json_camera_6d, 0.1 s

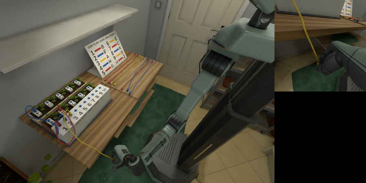R -157 437 865, -48 68 56, -23 -71 66, 1, tips 19 40 149, 22 68 150, 8 53 79, -14 49 71. Base. Camera 1613, 9 -69 -72
{"arm": {"position": [-0.157, 0.437, 0.865], "rotation": [-0.848, -0.183, -0.498, -0.235, -0.712, 0.661], "gripper": 0.001, "thumb": [0.019, 0.040, 0.149], "index": [0.022, 0.068, 0.150], "middle": [0.008, 0.053, 0.079], "ring": [-0.014, 0.049, 0.071]}, "base": [0.000, 0.000, 0.000]}

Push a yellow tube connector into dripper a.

{"arm": {"position": [-0.149, 0.404, 0.829], "rotation": [-0.820, -0.156, -0.550, -0.303, -0.698, 0.649], "gripper": 0.000, "thumb": [0.021, 0.056, 0.144], "index": [0.025, 0.053, 0.146], "middle": [0.008, 0.054, 0.076], "ring": [-0.014, 0.050, 0.069]}, "base": [0.000, 0.000, 0.000]}
